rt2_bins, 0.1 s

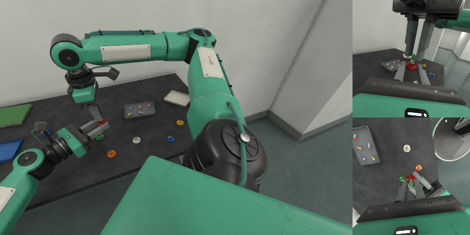R 477 -358 175, -2 -2 -100, -62 78 -1, 19. L 478 -358 135, -29 -96 0, -96 29 1, 30. Camera 86 -80 533, 28 -68 -67, -93 -37 0

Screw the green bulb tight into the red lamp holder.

0 128 128 128 128 128 128 210 128 128 128 128 128 128 207
